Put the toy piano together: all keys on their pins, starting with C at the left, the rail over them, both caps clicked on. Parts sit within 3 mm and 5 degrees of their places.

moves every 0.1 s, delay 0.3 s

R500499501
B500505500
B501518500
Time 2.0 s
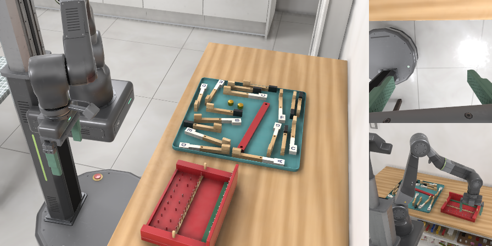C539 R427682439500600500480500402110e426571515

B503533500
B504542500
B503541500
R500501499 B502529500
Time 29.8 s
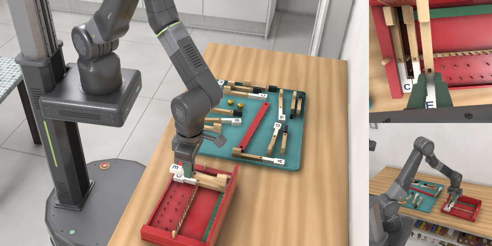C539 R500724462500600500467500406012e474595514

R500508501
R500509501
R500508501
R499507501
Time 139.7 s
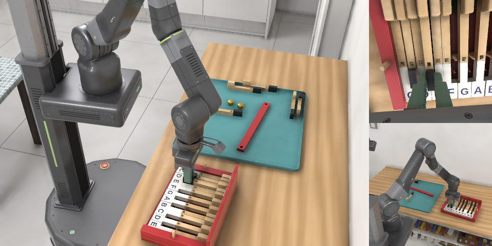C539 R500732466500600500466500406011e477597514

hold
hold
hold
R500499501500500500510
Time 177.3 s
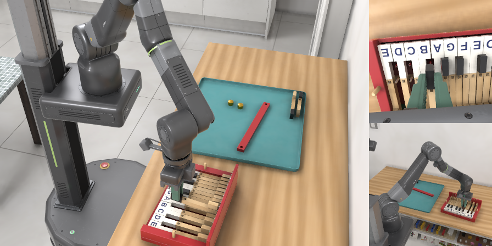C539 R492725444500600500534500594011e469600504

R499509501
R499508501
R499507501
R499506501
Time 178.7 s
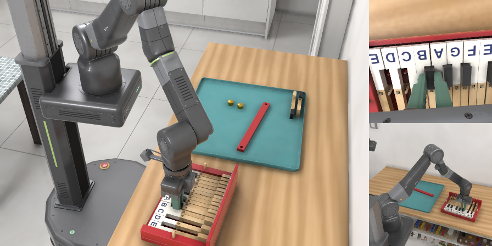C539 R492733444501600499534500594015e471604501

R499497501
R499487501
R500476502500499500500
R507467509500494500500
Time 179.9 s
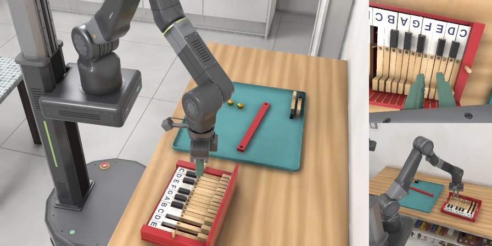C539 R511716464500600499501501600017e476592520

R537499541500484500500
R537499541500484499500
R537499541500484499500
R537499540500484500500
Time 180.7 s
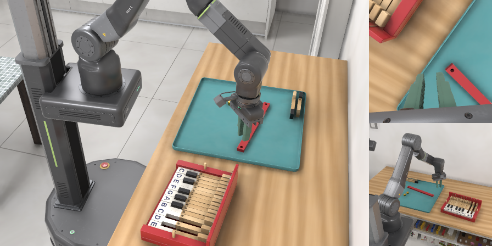C539 R545716500500600500453500589017e492594540

R537506540500484500500
R536510540500484500500
R535513539501484499500
R535514538501484499500
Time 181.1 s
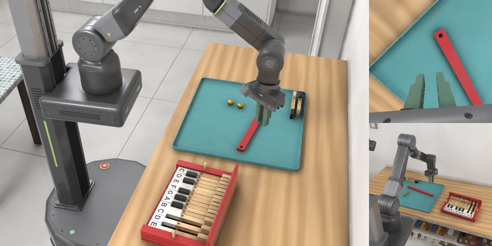C539 R562718517500600499433500574017e500599550

R535515538500484500500
R536515538500484500500
R535514538500484499500
R534511537500485499500
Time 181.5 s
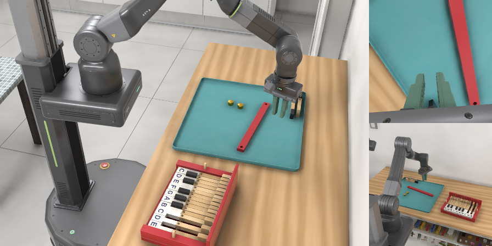C539 R578724534500600500417500555017e510608559

R531508534501486500500
R525505527501489500500
R517502518500492499500
R508499509
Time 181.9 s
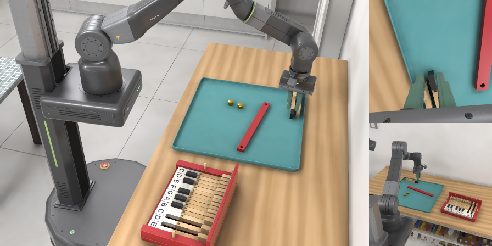C539 R594730551499600500406500534017e518620568

hold
hold
hold
hold
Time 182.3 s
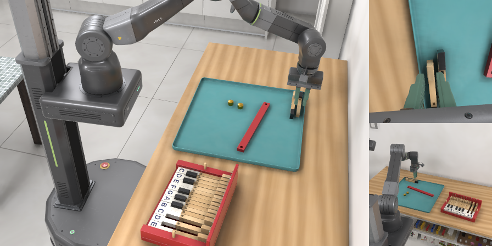C539 R599730556500600500404500528017e520624571

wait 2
R499499499
R498499498
hold
R499499500
hold
R499501500500500500503
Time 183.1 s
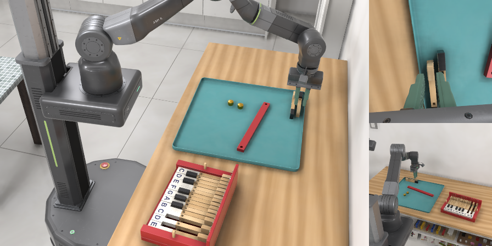C539 R598730555500600500404500528017e520624571

R499506500
R499511500
R499511500
R499508500
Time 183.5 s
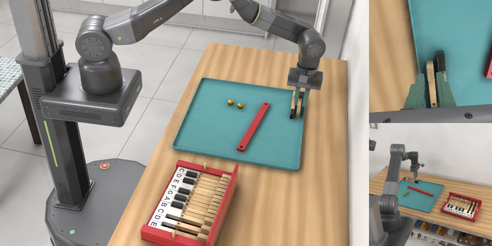C539 R598732555500600500404500528017e520625571

R499504500
hold
hold
hold
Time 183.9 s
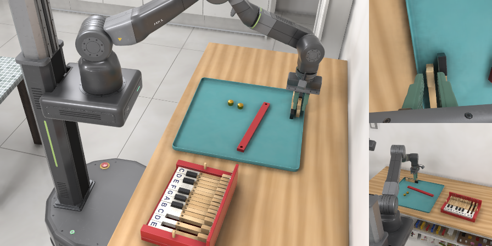C539 R598736555500600500404500528020e521627571

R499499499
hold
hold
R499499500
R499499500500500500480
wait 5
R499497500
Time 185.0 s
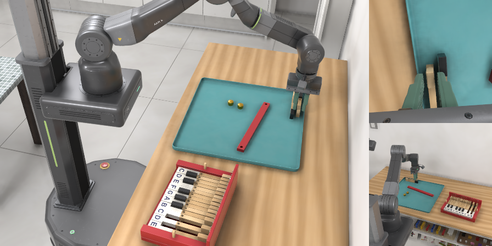C539 R598736555500600500404500528014e521627571

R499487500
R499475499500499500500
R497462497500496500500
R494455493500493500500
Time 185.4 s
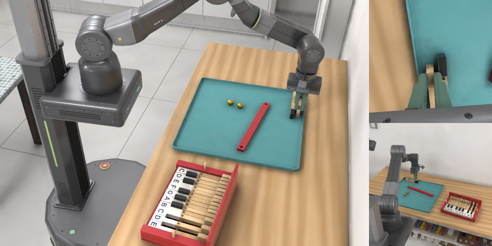C539 R598733555500600500404500528010e521626571

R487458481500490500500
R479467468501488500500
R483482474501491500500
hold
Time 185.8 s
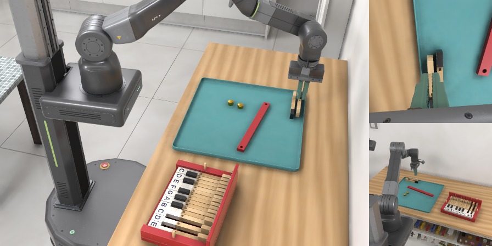C539 R597718553500600500402500520000e515615569

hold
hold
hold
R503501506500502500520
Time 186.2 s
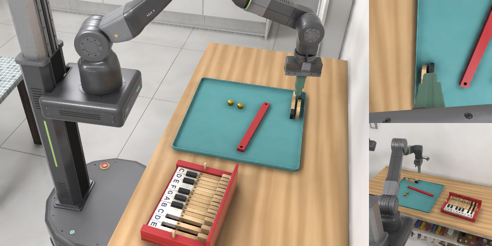C539 R592712545500600501400500510000e512610565

R507506512500504500500
R507518513500506500500
R506528510500507500500
R505531508500507500500
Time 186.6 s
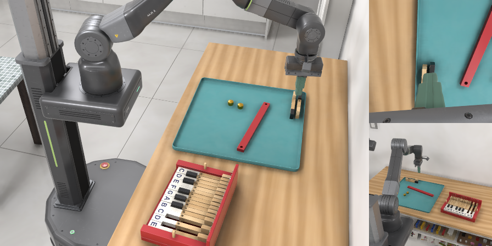C539 R593712547500600500401500512000e513612566

R505530508500507500500
R504523508500506500500
R504514507500504499500
R502505504500502499500
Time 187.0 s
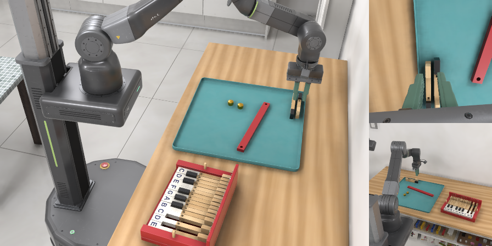C539 R596726552500600500403499524020e518621569

hold
R499499499
hold
R499501499
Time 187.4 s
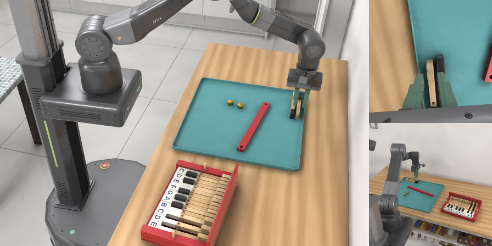C539 R598730554500600500404500527020e520623570

R499507499
R499513499
R499513499
R499509499
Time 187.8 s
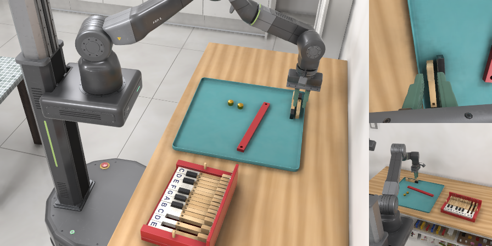C539 R597733553500600500404500527020e520624570

R498505500
R499501500
hold
hold
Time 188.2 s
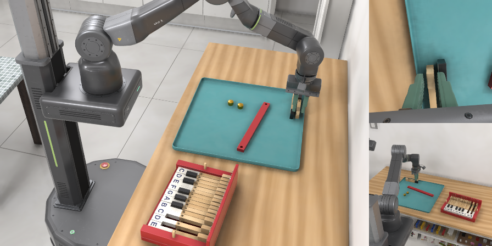C539 R597737553500600500404500527020e521627569

R499499500500500500480
hold
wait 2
R499498499
R498497496
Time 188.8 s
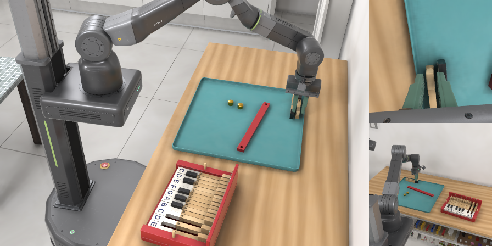C539 R597737553500600500404500527010e521627569

R497496492
R495496485
R493498479
R493500480
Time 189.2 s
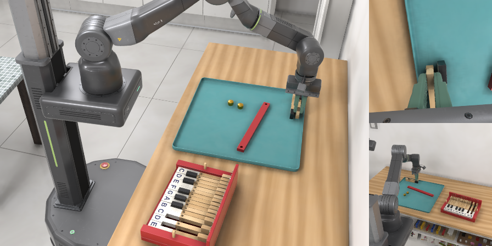C539 R597736551500600500404500527010e521626568

R495501485
R497501491
R498501496
hold
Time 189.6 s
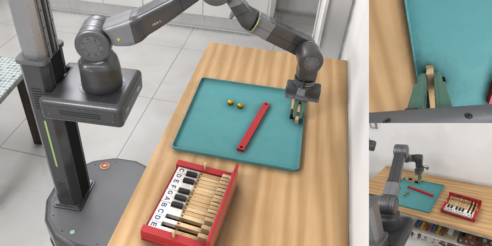C539 R595736543500600500404500527010e520625564

R499500499
hold
R499499500
hold
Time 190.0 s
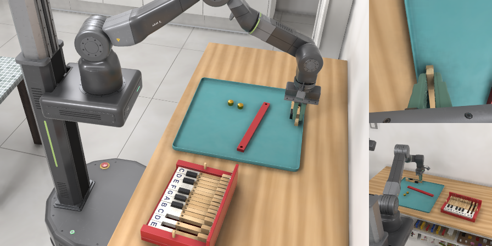C539 R594736542500600500404500527010e520625563

hold
hold
R499499501
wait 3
R499499500500500500510
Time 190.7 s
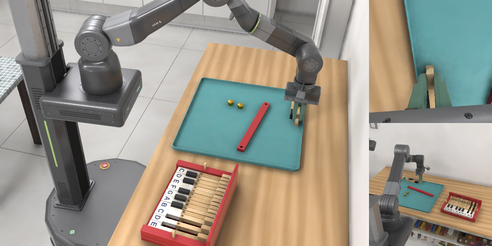C539 R594736543500600500404500527010e520625563

hold
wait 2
R499494500
R499486500
R498483507
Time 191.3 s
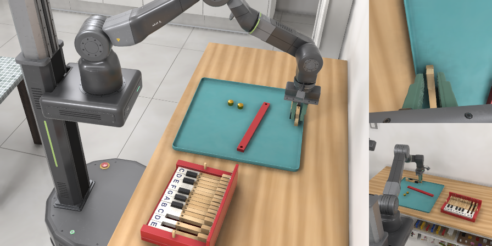C539 R594736543500600500404500527020e520625564

R496487520
R494494526500499500500
R495497523
R497499514
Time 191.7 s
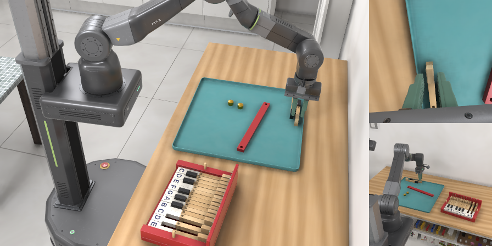C539 R594731545500600500404500527020e518621566

R498500506
hold
hold
hold
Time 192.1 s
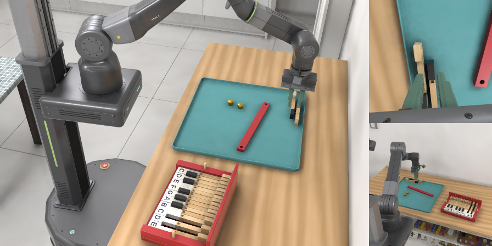C539 R592730553500600500404500526020e517619570

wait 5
R499509500500500500497
R499518500
R499519500
R499513500
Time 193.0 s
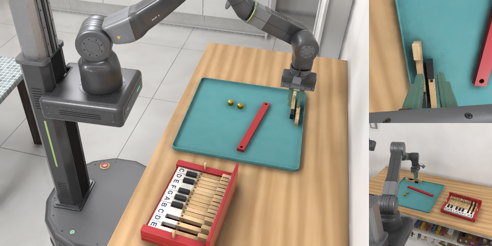C539 R592732553500600500404500526020e518620570

R499507500
hold
hold
hold
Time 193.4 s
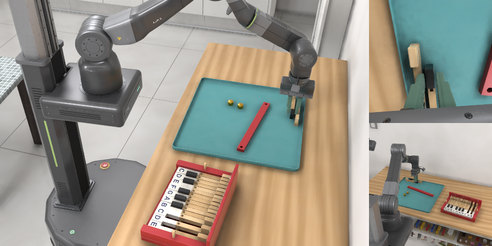C539 R592739553500600500404500526017e520624570

hold
hold
R499499499500500500483
hold
hold
R499499500
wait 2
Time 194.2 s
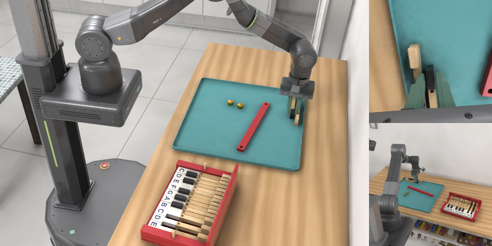C539 R592739553500600500404500526012e520624570

R499493500
R499482500
R498469499500502499500
R497459498500505500500
R490456490500509500500
R481461478500512500500
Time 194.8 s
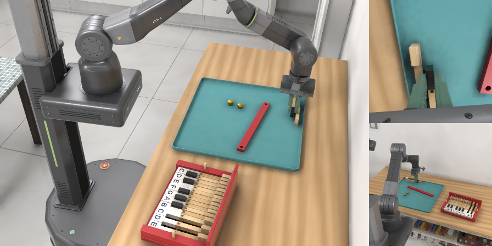C539 R592733553500600500404500527011e517619570

R472471468500515500500
R467484463500516501500
R464493460500515501500
R464497459500515500500
